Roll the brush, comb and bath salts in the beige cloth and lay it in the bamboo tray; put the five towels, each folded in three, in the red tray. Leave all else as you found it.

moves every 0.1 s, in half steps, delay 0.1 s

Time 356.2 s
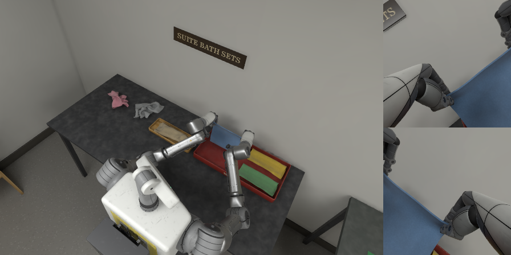C550 R595808487522587545537450578000t517540635i518555636m507548568r489546560e569809363 L549808518533586538443550435000t517459635i517442636m507451567r489453560e447811442

R522516529t503525490 L521514531t503475490
R523516533t503525490 L521516533499500501500t503475490
R523516531t503525490 L521516533t503475490
R522516529500500500500t503525490 L519516532t503475490
R519520526t503525490 L518518528t503475490
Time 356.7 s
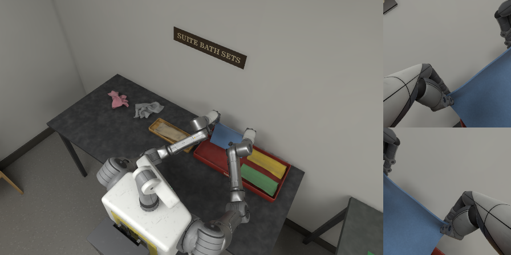C550 R600813496521587545537450579000t517540635i518555636m507548568r489546560e568804369 L554813526533587537442549435000t517459635i517442636m507451567r489453560e453807444

R518522525t503525490 L516522527t503475490
R517526522t503525490 L515524525t503475490
R517528522500500500500t503525490 L513528524t503475490
R516532521t503525490 L513530521t503475490
R513532518t503525490 L512530520500498500500t503475490
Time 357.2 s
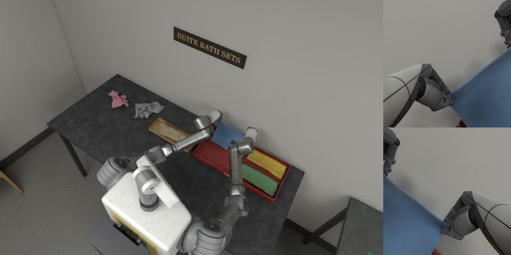C550 R606820504521587544537451579000t517540635i518555636m507548568r489546560e565799377 L559820534533587537442549435000t517459635i517442636m507451567r489453560e460802446

R512530514500502500500t503525490 L510530515t503475490
R510526510t503525490 L506524511500500500500t503475490
R507518507500500500500t503525490 L503520508t503475490
R503512503t503525490 L502512504t503475490
R501508499t503525490 L501508501t503475490
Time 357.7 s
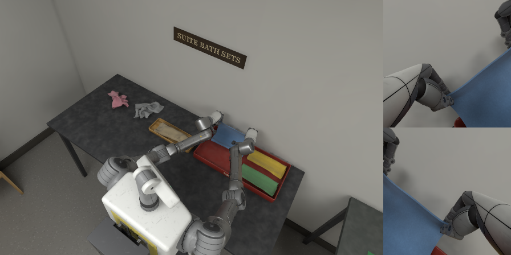C550 R608827508521587544537451579000t517540635i518555636m507548568r489546560e563796381 L562827538532587536443549434000t517459635i517442636m507451567r489453560e464799445

R498506493t503525490 L497504497t503475490
R494506489t503525490 L493506490t503475490
R490512482503500500500t503525490 L487510485503500500500t503475490
R485518478504500498500t503525490 L484516479504500498500t503475490e486522489
R482524472504500498500t503525490 L481524474504500496500t503475490e480528483
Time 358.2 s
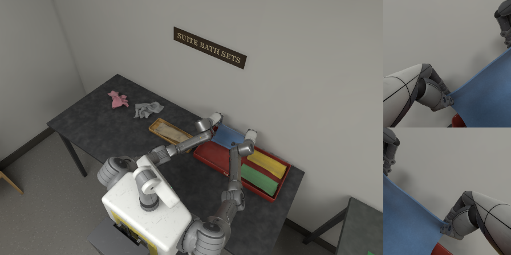C550 R607831506521587545537450578000t517540635i518555636m507548568r489546560e562800378 L561830536532587538443550435000t517459635i517442636m507451567r489453560e463803443

R481528468504500498500t503525490e491532475 L478526471504500496500t503475490
R481528468506500497500t503525490e488532472 L479530469504500496500t503475490
R482530469506500497500t503525490 L479530469504500496500t503475490
R482532469506500497500t503525490 L479532469504500496500t503475490
R482532469506500497500t503525490 L480532472504500496500t503475490
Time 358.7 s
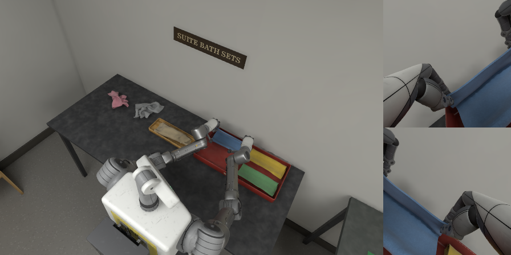C550 R603838499523584549536446576000t517540635i518555636m507548568r489546560e558810370 L556838529536584541445554437000t517459635i517442636m507451567r489453560e457812436

R482532469506500497500t503525490 L480532472504500496500t503475490
R482530472506500497500t503525490 L481530474506500497500t503475490
R485528475t503525490 L483526478506500497500t503475490
R488522480504500498500t503525490 L487522482503500497500t503475490
R491514486t503524490 L490514488t503475490
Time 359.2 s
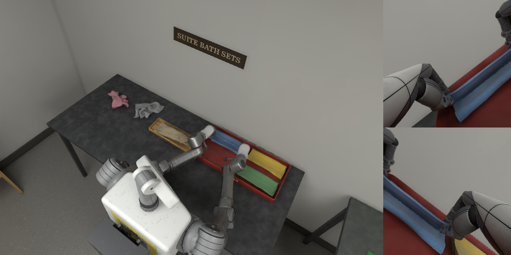C550 R599845493525582552535442574000t517540635i518555636m507548568r489546560e552816365 L552845523538582544446558439000t517459635i517442636m507451567r489453560e455818428

R496508490t503524490 L494508492501500499500t503475490
Rt503525490 Lt503475490
R500498497t503525491 Lt503475490
Rt503525491 Lt503475490
Rt503525491 Lt503475490
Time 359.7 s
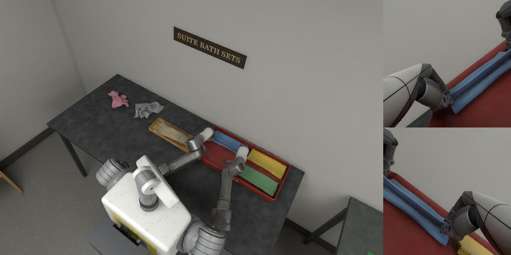C550 R598848491525581553534441573000t517539635i518555636m507548568r489546560e549818364 L551848522539581544447559439000t517459635i517441636m507451567r489453560e455820425

Rt503525490 Lt503475490
Rt503525490 Lt503475490
Rt503525490 Lt503475490
Rt503525490 Lt503475490
Rt503525490 Lt503475490
Rt503525490 Lt503475490
Rt503525490 Lt503475490
Rt503525490 Lt503475490
Rt503525490 Lt503475490
Rt503525490 Lt503475490
Rt503525490 Lt503475490
Rt503525490 Lt503475490
Rt502520492i503481492m500500501r500500501 Lt502480492i504520492m500500501r500501501
R500494497t500507497i501497498m500499506r500498505 L499496499t500494497i501505497m500502504r500502505
Rt499492499i498517501r500497507 L497494497t498509499i499489500m500503508r500502507
R498492496t498488500i496518500m500498509r500499506 L497492497t498513500i499484500m500501511r500504508
R497492494t498485500i497518498m500500508r500499506 L496492496t498516500i499484499r500501507
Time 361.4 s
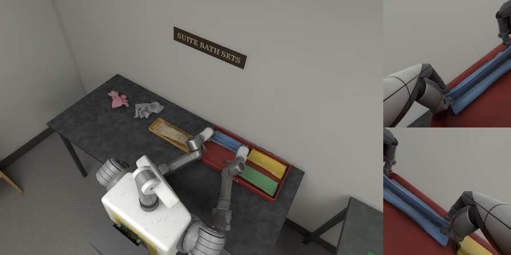C550 R598847491525581553535441573001t516538634i518563636m507547573r489544566e549818364 L551847522539581545447559439000t517462634i517437636m507454574r489455566e455820425

R497492494t499492500i499507499m500500502 L497490494t498508500i499492499
R497492494t500498500i500501500m500500502 L497490494i500499500r500499502
R496490493m500500501r500500501 L497490494
R494492492 L496492493t500499500i500501500
R494492489 L493492490
